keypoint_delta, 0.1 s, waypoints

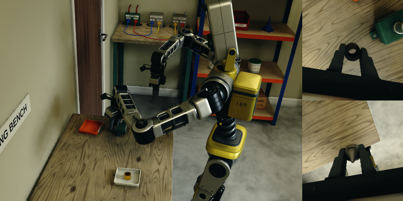R 72 872 1608, 0 100 0, 30 0 95, 25. L -131 962 1449, -16 97 16, 68 0 74, 29. Base. Camera 1927, 3 49 87, 100 -6 0

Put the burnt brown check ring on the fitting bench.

R500500500507499523493499476 L493556461480501478519500521 B500500500
